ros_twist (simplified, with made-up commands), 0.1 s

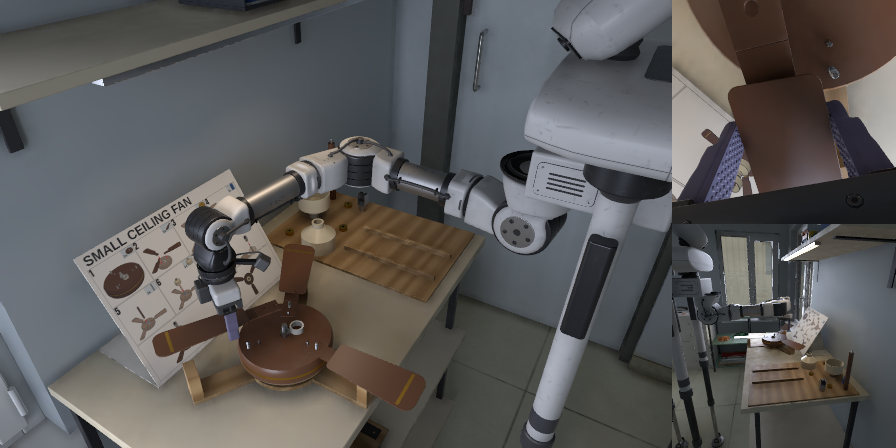R 695 345 914, 0 -1 -100, -87 49 -1, 64. Base. Camera 102 836 1624, 46 -69 -55, -84 -54 -2

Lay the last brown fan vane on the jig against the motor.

twist: {linear: {x: -0.035, y: 0.170, z: -0.014}, angular: {x: 0.00, y: 0.00, z: 0.00}}
gripper: {position: 0.054}
cmd_vel: {linear: {x: 0.000, y: 0.000}, angular: {z: 0.00}}
